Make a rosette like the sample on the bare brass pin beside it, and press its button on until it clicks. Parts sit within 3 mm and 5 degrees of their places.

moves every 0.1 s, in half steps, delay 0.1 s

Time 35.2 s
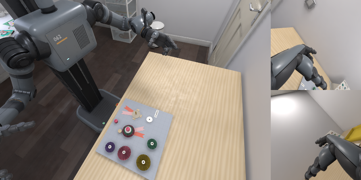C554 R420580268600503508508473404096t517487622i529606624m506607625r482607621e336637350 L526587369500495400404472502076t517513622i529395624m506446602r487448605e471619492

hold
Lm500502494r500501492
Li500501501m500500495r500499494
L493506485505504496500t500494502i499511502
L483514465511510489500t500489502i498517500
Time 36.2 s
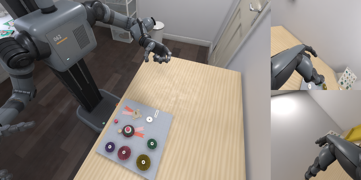C554 R420580268600503507508473404096t517487622i529606624m506607625r482607621e336637350 L517593351486513402402488513044t517495621i527414620m506456575r487460567e482616485

L466526427523518477500t500500499i500499500m500500501r500500501
L466526427522518480500t500497498i500500499m500500501r500500501
L467526425522518480500t500493497i500503500m500500499r500500498
L466526427522518480500t500503497i500496500m500499500r500499500
L465526426523520477500m500500501r500500501
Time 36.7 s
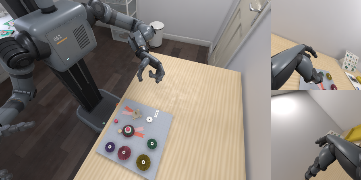C554 R420580268600503507508473404096t517487622i529606624m506607625r482607621e336637350 L507602331474537411404503529033t517487621i527421620m506456574r487460565e494612469

L465526426521520478500m500500501r500500502
L467524425521518478500i500498500e523486419
L467526425522518480500
L464526424522518480500
L464524424521518478500
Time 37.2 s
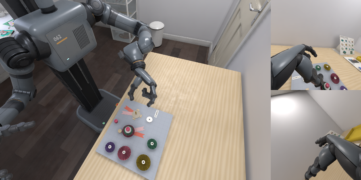C554 R420580268600503507508473404096t517487622i529606624m506607625r482607621e336637350 L497610311469561427413514548042t517494618i527414620m506456575r487460567e502608447

L464524424521518478500
L464526424521518478500
L463526423521518478500
L463528423522518480500e480472406
L462530425522518480500e470474406
